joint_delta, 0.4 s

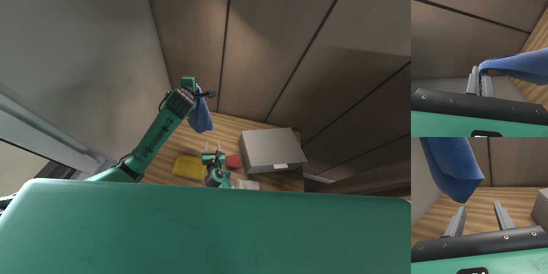R joints -9 9 -46 108 -62 -47 66, 483 -14 1048, 96 7 -28, 7 -100 1, 52. L joints 29 12 -37 124 -9 -84 -52, 617 77 1314, 91 -10 -40, -41 -2 -91, 3. Torso joints 926. Base. Head 3 58. Camera 123 4 1702, 53 3 -85, 5 -100 0

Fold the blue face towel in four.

L500500500500500500500502 B500500500 E499500
